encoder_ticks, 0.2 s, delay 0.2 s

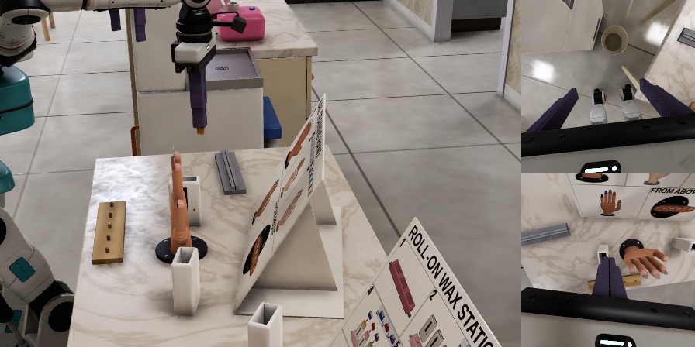R joints 26 121 -33 93 -62 85 33, 289 -599 241, 1 0 -100, -73 -68 -1, 0. L joints 116 10 -94 81 115 -94 72, 441 -4 276, 0 0 -100, 0 -100 0, 128. Torso joints 346. Base. Camera -471 -1866 802, 53 74 -42, 81 -59 -1
2341,3426,1674,3106,1340,3017,2427,0,3365,2158,979,2970,3357,975,2862,128,346,0,0,2048

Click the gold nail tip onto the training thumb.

2385,3514,1547,3008,1405,3031,2598,0,3365,2157,978,2970,3357,975,2862,128,346,0,0,2048
